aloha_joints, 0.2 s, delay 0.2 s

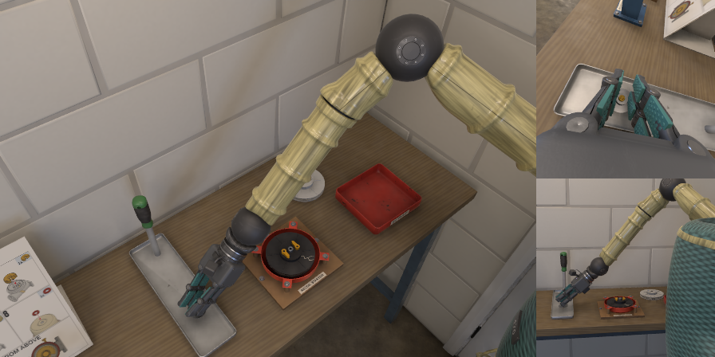R joints 120 5 29 97 92 -13 32, 819 146 57, 32 68 -66, 90 -43 -1, 19. Torso joints 698. Base. Camera 462 503 1042, 28 -59 -76, -91 -42 0
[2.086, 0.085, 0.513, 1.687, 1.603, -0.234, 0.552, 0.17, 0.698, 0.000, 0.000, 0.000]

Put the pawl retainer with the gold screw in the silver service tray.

[2.084, 0.085, 0.515, 1.684, 1.612, -0.233, 0.544, 0.00, 0.698, 0.000, 0.000, 0.000]
